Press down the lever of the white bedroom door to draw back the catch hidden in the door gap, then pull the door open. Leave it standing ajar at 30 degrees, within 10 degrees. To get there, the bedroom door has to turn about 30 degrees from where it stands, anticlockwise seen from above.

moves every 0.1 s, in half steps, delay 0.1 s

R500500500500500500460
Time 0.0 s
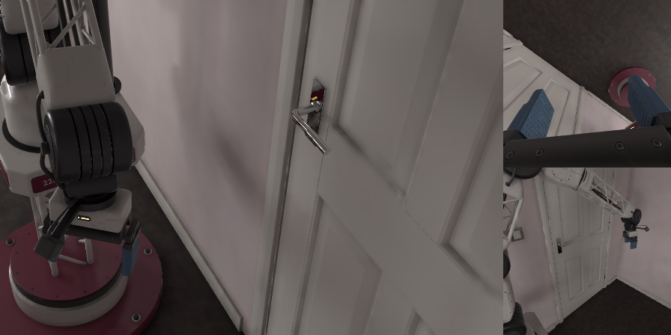C543 R458707420497599486402500518094e410596562

R505500513501506496460
R512500530501514489460
R519498553501524481500
R526498570504532476500
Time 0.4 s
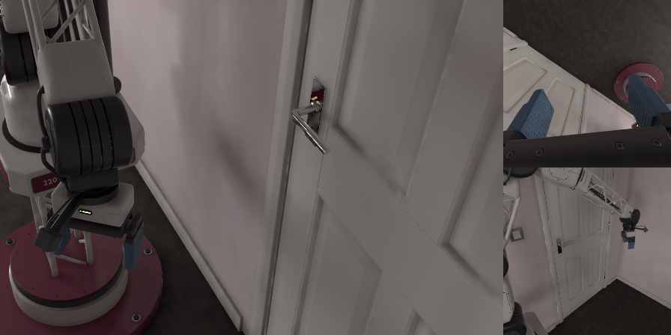C543 R460706424501599487403505524094e409595564

R532498587509540469500
R539498600514546464500
R543498609519552460466
R546500612523552461500
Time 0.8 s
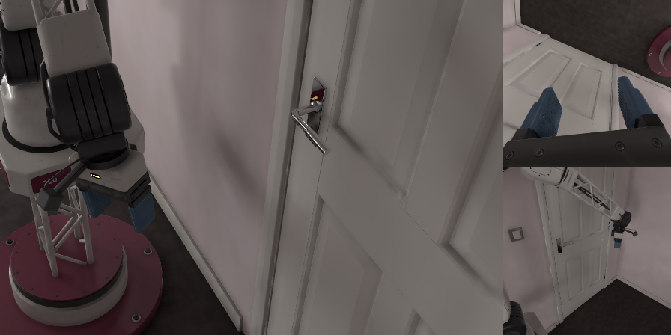C543 R467706443521597490418523553064e405592578

R548502612528552464500
R549502607533552465500
R551504605537552468500
R552504602540552471500
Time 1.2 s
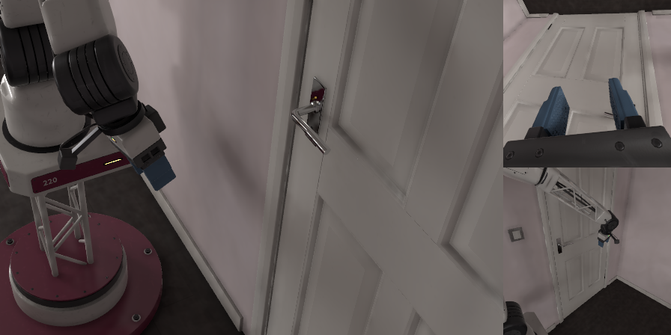C543 R478707466542590497452525584052e399590593

R554506600545550474500
R555506598548548476500
R556510593551546481500
R556510591552546485500
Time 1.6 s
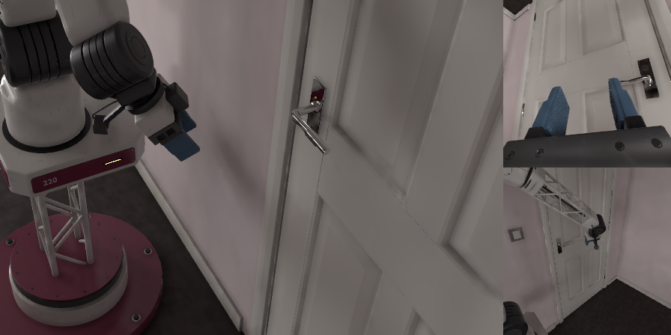C543 R489708487558581506489501599052e396590603

R557514589555544490500
R558514585558542494500
R561516580559540498500
R562518575558538502500
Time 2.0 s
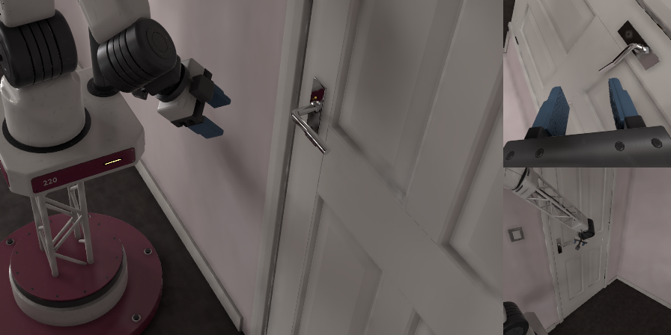C543 R501711505567573517520462590052e394590606

R561520571559536506500
R560520568560534508500
R556520558554532511500
R551520547547526513500
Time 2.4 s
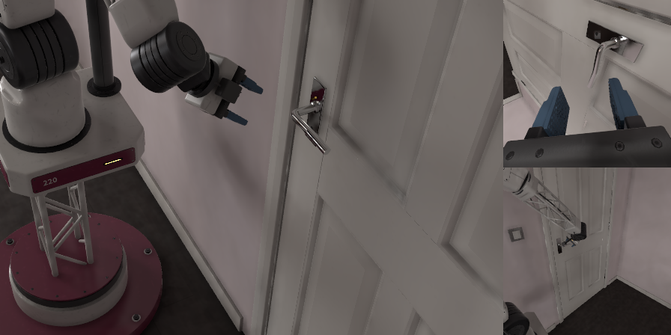C543 R514715520569567528543431559052e397590603

R542516537538520511500
R531514527529514509500
R520506516518508508500
R510504506509504504500
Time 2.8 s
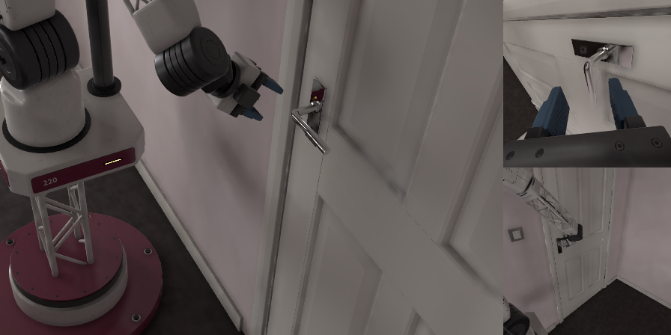C543 R522718527568565535555424534052e402590599

hold
hold
hold
R514506490498502499500
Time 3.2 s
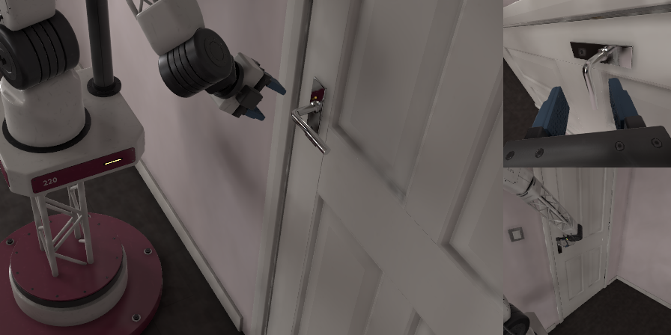C543 R522718527568564536556424531052e403590598

R532516478493508496500
R548526470490512494500
R558530467488516493500
R567538469488516495500
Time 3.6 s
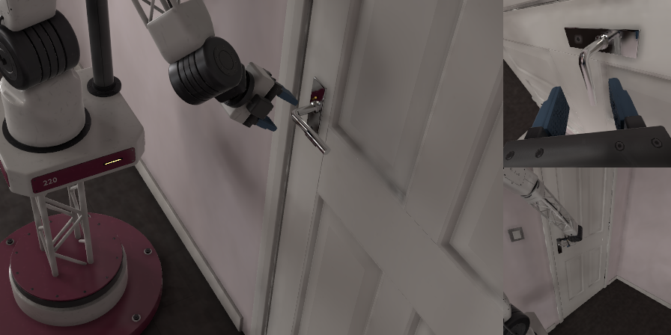C543 R530722523572564528556423532052e407591595

R568544475490514494500e554510460
R560540485493510496500
R550538496
R539528501
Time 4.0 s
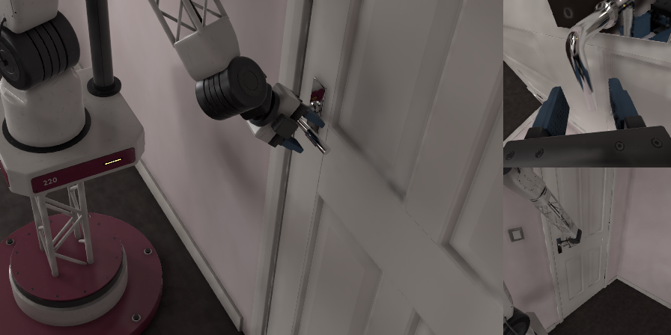C543 R543730518575563518556424532052e417593587

R526522504
R513510503
hold
hold
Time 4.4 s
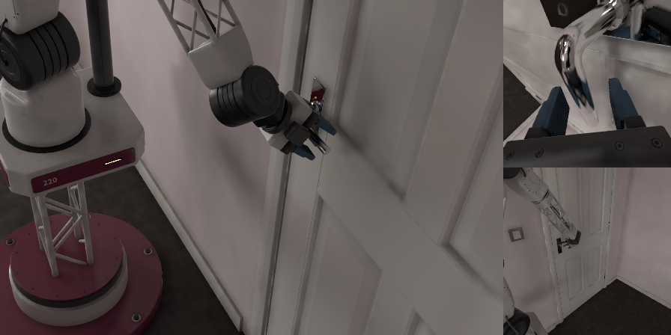C543 R548734519576563518556424532052e423595583

R500500500
hold
R500500500500500500460
R500500500500500500460
R500500500500500500460
R500500500500500500460
R500500500500500500470
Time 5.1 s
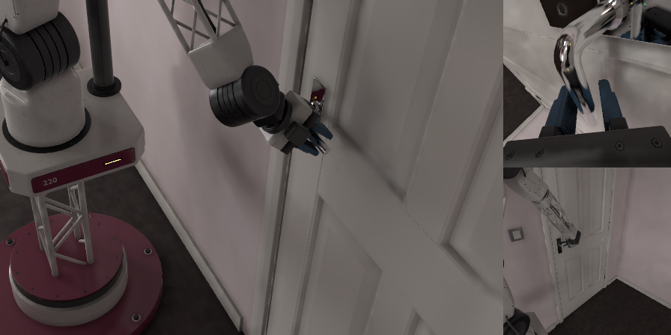C543 R548734519576563518556424532023e423595583

hold
hold
hold
R500506502504496501500
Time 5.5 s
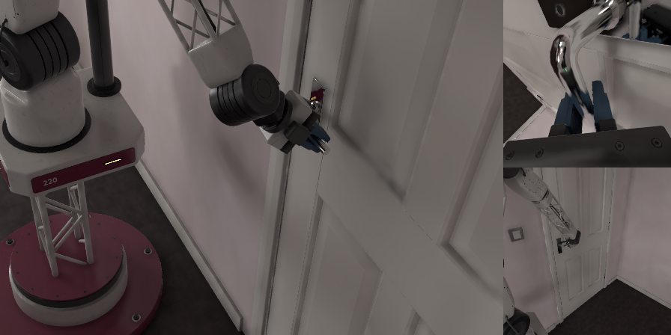C543 R548734519575563518557424530016e422595584

R500512502512496505500
R499520504521496509500
R500524506526496512500
R498524507528496514500
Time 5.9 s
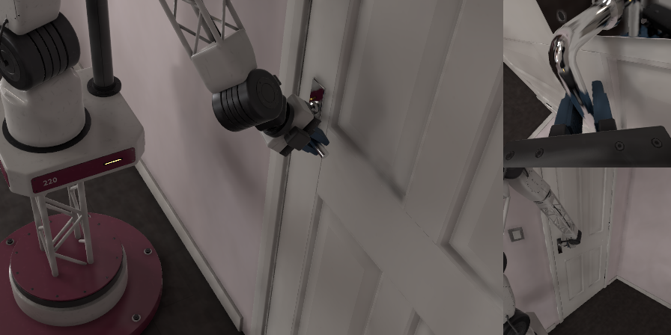C543 R547736519571566525562425521016e425595581

R498524509528496514500
R497524511528498514500
R497524511528498514500
R495524514530498513500
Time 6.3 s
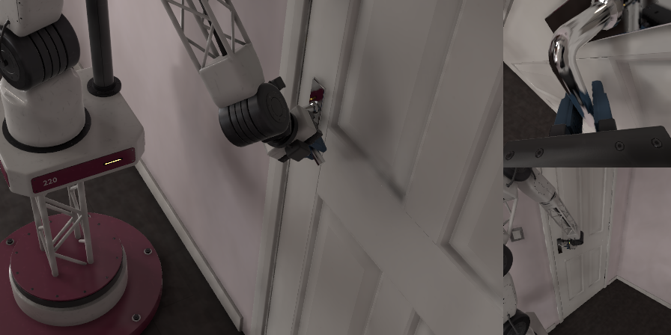C543 R546740521563567539571430506016e430597576

R495522514528498514500
R495520514526498512500
R497518511521498509500
R491514506516496506500
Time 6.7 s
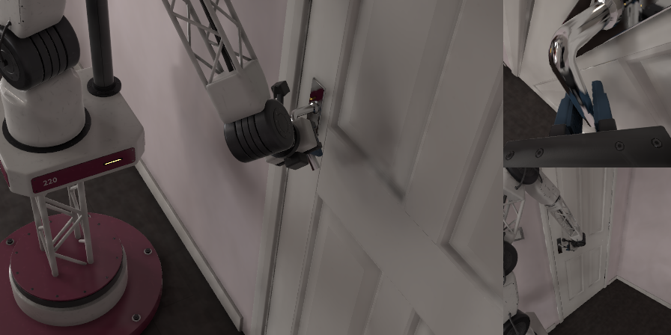C543 R545744523556565552578438493016e435599570

R483510496
R471506484501492498500
R461504475501490498500
R450504465500488498500
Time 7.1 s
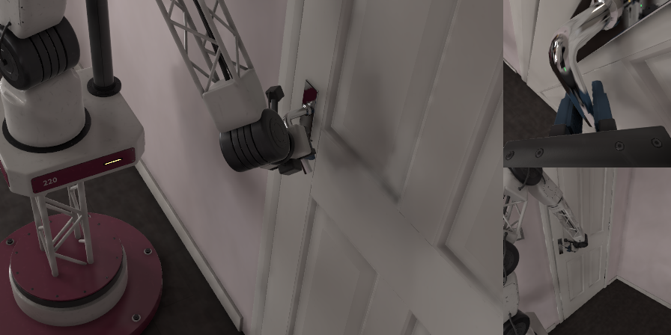C543 R540744521552563557580441492016e436600568

R442504457499486496500
R436502448494484493500
R433498436489484488500
R435494430482484484500
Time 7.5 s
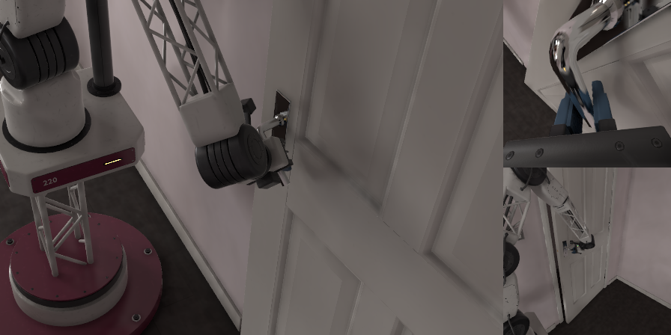C543 R527744511548564561579439503016e433600564

R441490430476484479500
R448486432473484476500
R453486435473486474500
R455484437475486473500
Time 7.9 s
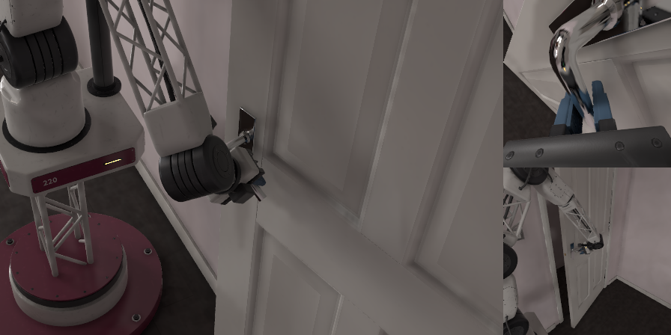C543 R515740495551567555568430523016e426599561

R457484436475486473500
R455482433474484471500
R453482427476484471500
R451486426481484474500
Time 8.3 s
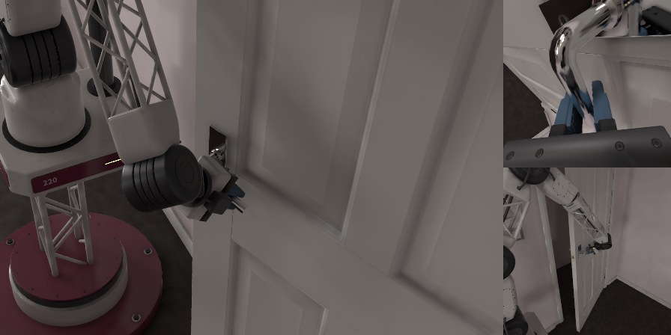C543 R506736481557566549551425541016e421599560

R454490429485484481500
R460496438491486488500
R469502448496488493500
R475502459497490495500
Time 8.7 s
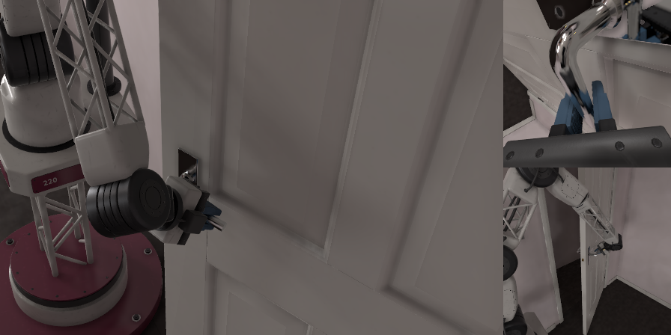C543 R497734467559563550539423551016e418601552

R482502469497492495500
R489502482
hold
hold
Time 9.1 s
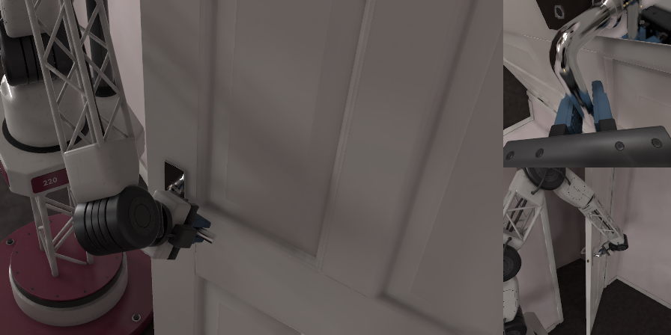C543 R493734461557563553536423553016e418603547

hold
R500502500495498495536
hold
R500502500497498495500
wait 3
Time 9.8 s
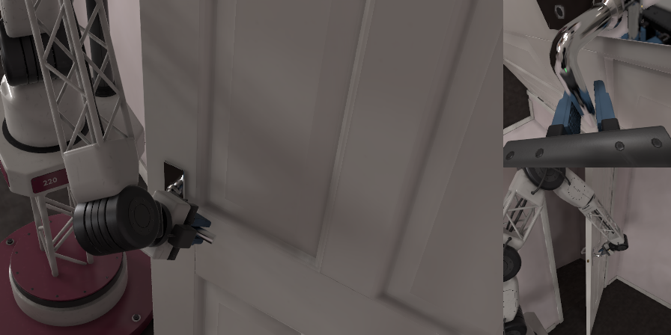C543 R493734461557563552536423553027e418603547

R500498500
hold
R493492496
R482480484
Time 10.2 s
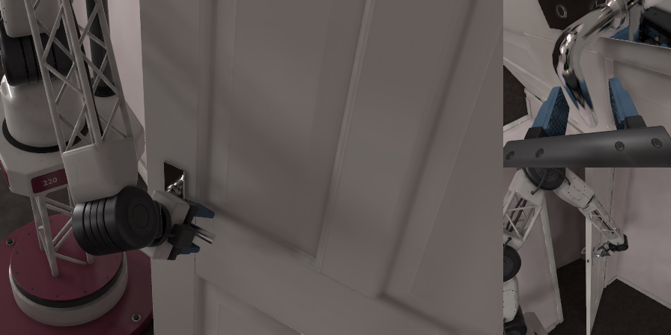C543 R493734461558563552534423554052e418603547

R465464474
R451454467
R437446464
R429444464
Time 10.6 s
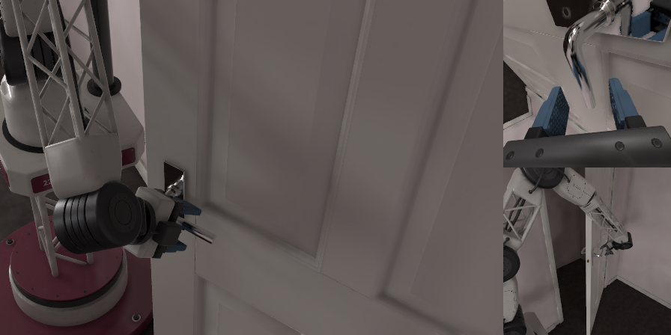C543 R487727456558563552534423554052e415602548

R426446469
R430452476
R438462484
R450472490
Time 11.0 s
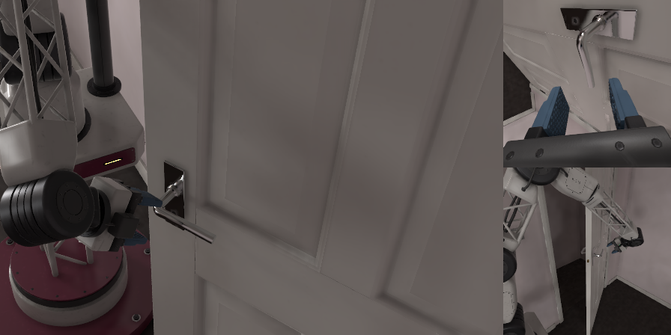C543 R472716450558563552534423554052e408600551

R469482493
R487492497
R498498500
hold
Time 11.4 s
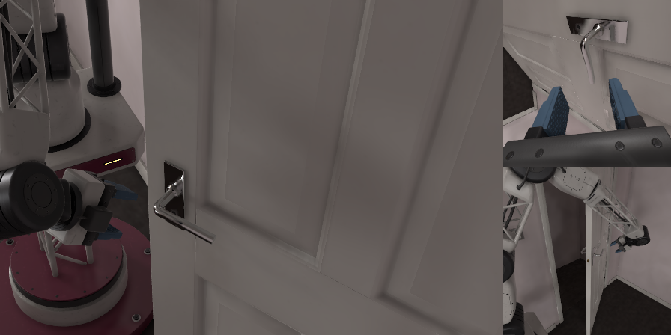C543 R464712448558563552534423554052e406599552

hold
R500500500
hold
hold
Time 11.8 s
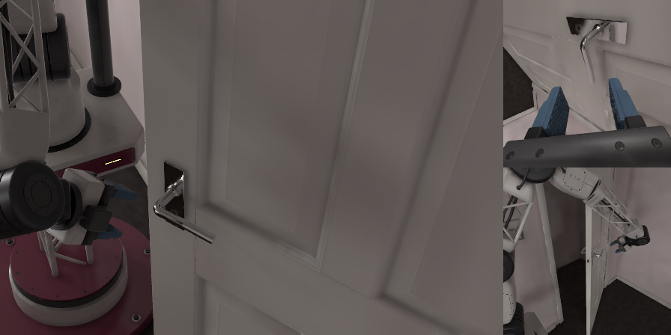C543 R464712448558563552534423554052e406599552

hold
hold
hold
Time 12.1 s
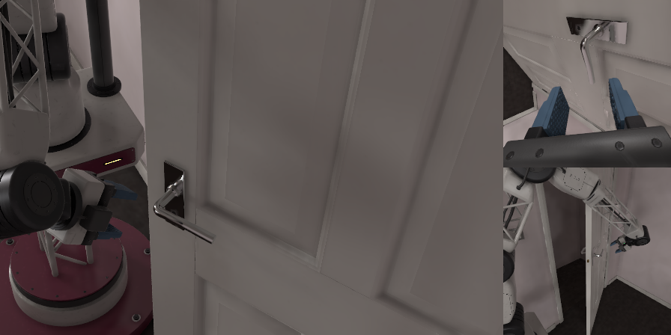C543 R464712448558563552534423554052e406599552

hold
hold
hold
hold
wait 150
done
